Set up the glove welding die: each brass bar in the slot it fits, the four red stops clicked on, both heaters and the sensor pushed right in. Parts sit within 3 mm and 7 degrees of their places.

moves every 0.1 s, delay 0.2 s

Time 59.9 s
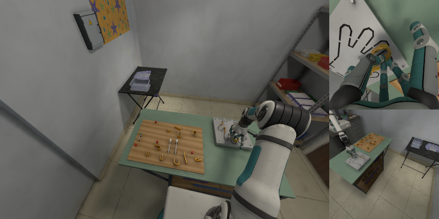C544 R632696380500600500402500519001t500493646i589471645m505507647r494507646l411471645e590569313 E511544

hold
hold
R499499499
R498499499
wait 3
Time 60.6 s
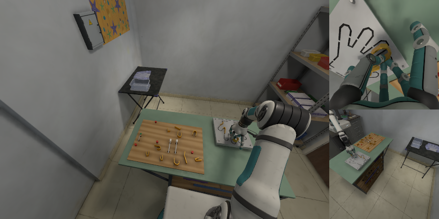C544 R632697380500600500402500519001t500493646i589471645m505507647r494507646l411471645e590569313 E511544

R500502500499501500500
R500505501
R500504501499501500500
hold
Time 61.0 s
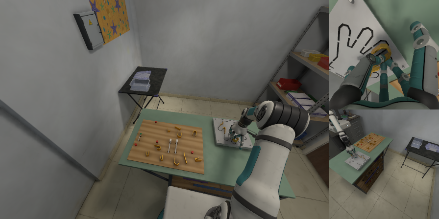C544 R632698380500600499402500519001t500493646i589471645m505507647r494507646l411471645e590570313 E511544

hold
hold
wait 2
R500500498501500499500
R501502498
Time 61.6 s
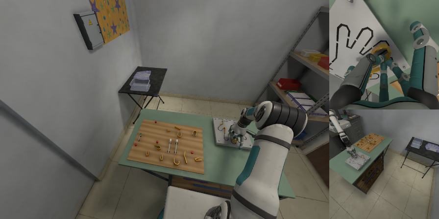C544 R632698380500600498402500520001t500493646i589471645m505507647r494507646l411471645e590571314 E511544

R501503499
R500504499500500499500m486482485
R499504499
R499504499
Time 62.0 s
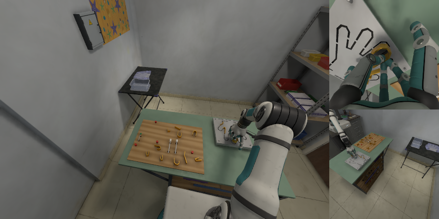C544 R632700380501600499402501520001t500493646i589471645m505507647r494507646l411471645e590571314 E511544

R500504499
R500504499
R500504499
R500504499
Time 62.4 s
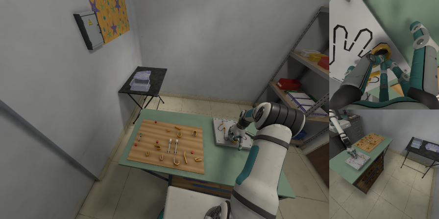C544 R632702380501600499402502520001t500493646i589471645m505507647r494507646l411471645e591573315 E511544

R500504499
R500504499
R500503499
hold
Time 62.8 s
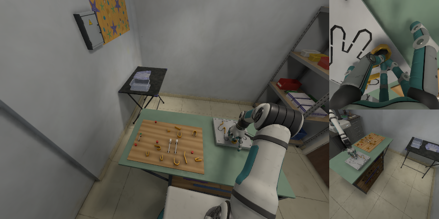C544 R632705380501600499402502520001t500493646i589471645m505507647r494507646l411471645e591574316 E511544

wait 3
Rt500512493m491489491r508492494
R499498499t500502499m498498499r501499499
Rt500499500m500501500r500501500
Rm500501500
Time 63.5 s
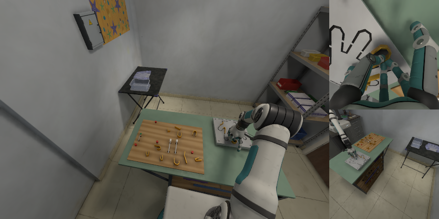C544 R632705380501600499402502520001t500492646i589471645m505507647r494507647l411471645e591575316 E511544

Rt500500499m500500499r500500499
R500498499t500500499m500500499r500500499
R500494499t500497499i503499499m502503499r498503499l497499499
R500489499t500496499r499502499
R498484499r500501500
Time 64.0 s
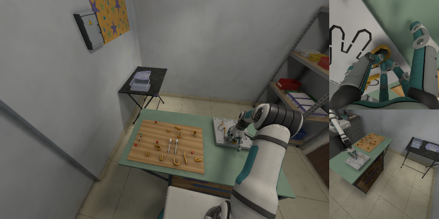C544 R632705380501600499402502520006t500490646i589471645m507509647r492509647l411471645e591574316 E511544

R494483497t500498500i511496494l489497493
R483488494t500499501i513496492r500500501l485495490
R469495489500499500500i513496492r500501500l484495489
R453499484500498500500i512496491r500501500l488496491
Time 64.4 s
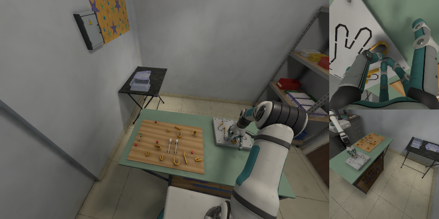C544 R630699379501600499402502520011t500486646i596469642m508511647r492511646l404469642e590570314 E511544

R443499480500498501500i509497492l492498494
R438499478500498501500i506498494
R436499478
R436499478500498501500l498499498
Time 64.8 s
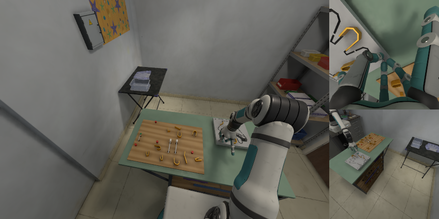C544 R608698372501600499402501518012t500486647i610465632m509511647r492511646l389464631e581561311 E511544

R437499477500497501500
R437499477l498499498
R436499478500498501500
R436500478500498501500
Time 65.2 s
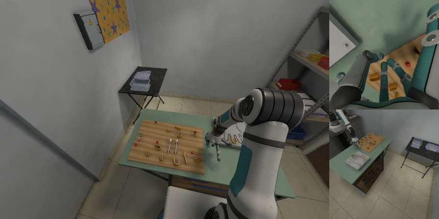C544 R580698362501600500401501514012t500486647i612464629m509511647r492512646l387463629e567552307 E511544

R437500478500498501500
R438499478500498501500
R439499479500498501500
R443499480500498501500
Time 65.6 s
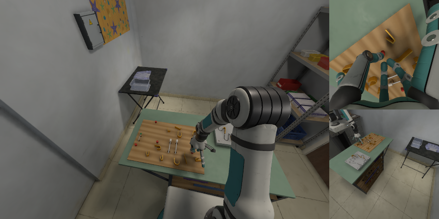C544 R552698353501600500401502511012t500486647i612464629m509511647r492512646l387463629e553547303 E511544

R449499482500498502500
R458499485
R467500488500499501500
R476502492
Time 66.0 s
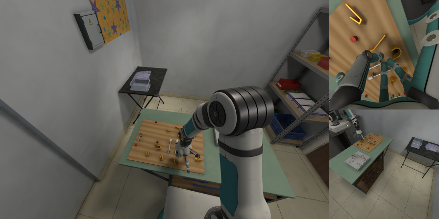C544 R528698345501600500400501509012t500486647i612464629m509512647r492512646l387463629e541545299 E511544

R484504495
R492505497
R498505498
R500503498
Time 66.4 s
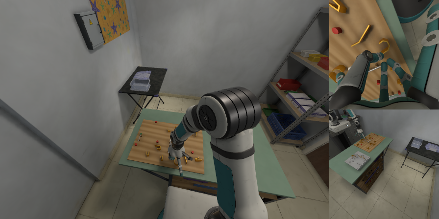C544 R518700342501600500400501508012t500486647i612464629m509512647r492512646l387463629e534546298 E511544

hold
hold
hold
hold
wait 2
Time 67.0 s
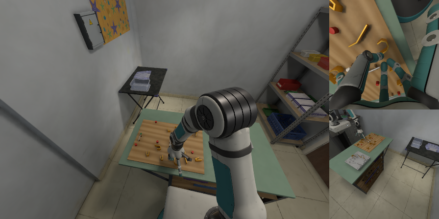C544 R517701341500600500400500508012t500486647i612464629m509512647r492512646l387463629e533547299 E511544

hold
R501499499
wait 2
R501500499
R501503499
R500509498500499501500
R500515497
R500519498
R500519499
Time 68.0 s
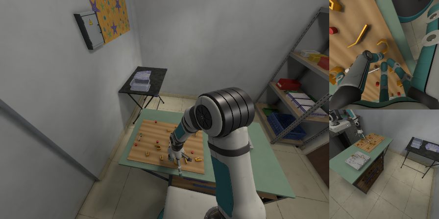C544 R517703341500600500400500507012t500486647i612464629m509512647r492512646l387463629e533548301 E511544

R501514499
R501507499t500502500i501500500m499498500r501499500
R501502499t500505500m497496500r503496500
R500501499
